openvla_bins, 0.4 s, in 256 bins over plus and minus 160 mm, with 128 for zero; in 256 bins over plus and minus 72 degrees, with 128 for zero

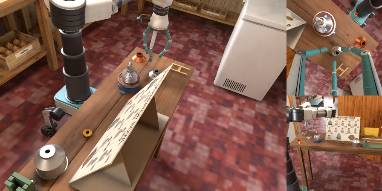R 44 -184 1022, -12 71 70, 30 -64 70, 55, tips 0 -34 199, 29 17 199, -29 17 199. Base. Camera 715, 11 -71 -70

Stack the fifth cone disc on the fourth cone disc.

141 152 170 129 122 122 81 128 128 128 128 128 128 128 128 128 128 128 128
